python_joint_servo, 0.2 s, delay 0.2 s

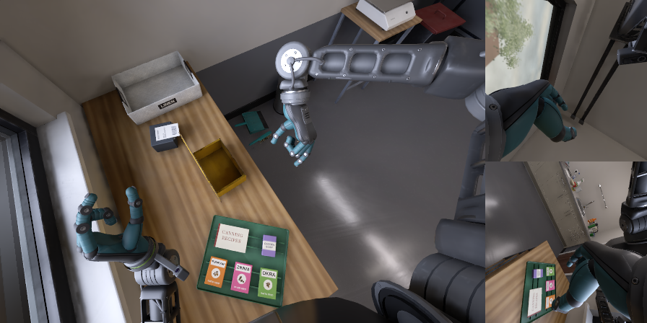R joints 107 53 -116 104 -44 99 17, 380 -219 415, -15 45 -88, -95 -32 0, 51, tips 15 2 124, 15 92 125, 6 44 74, -10 40 66. L joints -31 5 -16 138 9 46 32, 346 147 595, 71 -46 54, 12 -67 -73, 25, tips 15 -19 124, 16 -75 126, 6 -44 74, -10 -40 66. Torso joints 757. Base. Head -22 68. Camera 213 -21 896, 35 -14 -93, -37 -93 0
right.servo_j([1.864, 0.928, -2.033, 1.812, -0.770, 1.725, 0.294])
right.gripper.move(0.051)
right.move_thumb(0.015, 0.002, 0.124)
right.move_index(0.015, 0.092, 0.125)
right.move_middle(0.006, 0.044, 0.074)
right.move_ring(-0.010, 0.040, 0.066)
left.servo_j([-0.542, 0.087, -0.280, 2.403, 0.150, 0.805, 0.557])
left.gripper.move(0.025)
left.move_thumb(0.015, -0.019, 0.124)
left.move_index(0.016, -0.075, 0.126)
left.move_middle(0.006, -0.044, 0.074)
left.move_ring(-0.010, -0.040, 0.066)
torso.move(0.757)
base.move(0.000, 0.000, 0.000)
head.move(-0.381, 1.182)

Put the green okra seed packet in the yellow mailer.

right.servo_j([1.846, 0.934, -2.039, 1.809, -0.752, 1.710, 0.316])
right.gripper.move(0.060)
right.move_thumb(0.015, -0.005, 0.124)
right.move_index(0.015, 0.099, 0.125)
left.gripper.move(0.024)
left.move_thumb(0.015, -0.020, 0.125)
left.move_index(0.015, -0.074, 0.125)
